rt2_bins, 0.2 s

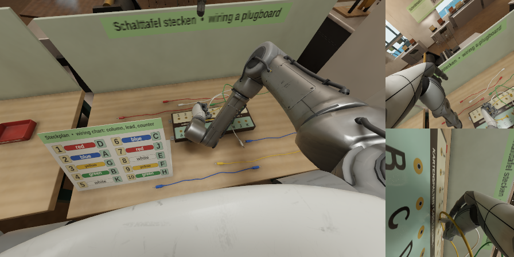R 586 -184 863, 36 -77 -53, 93 35 13, 0, tips 18 40 122, 19 62 124, 7 48 68, -11 45 61. L 554 -106 1360, 0 0 -100, -100 0 0, 73, tips 9 10 133, 16 -112 134, 6 -47 80, -11 -44 71. Base. Head -10 59. Camera 124 -13 1496, 50 -9 -86, -18 -98 0

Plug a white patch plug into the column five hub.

0 128 128 134 128 128 128 255 128 128 128 128 128 128 128 128 128 128 128 128 128 128 128 128 128 128 73 128 128 128 128 128 128 128 128 128 128 128 128 128 128 128 128 128
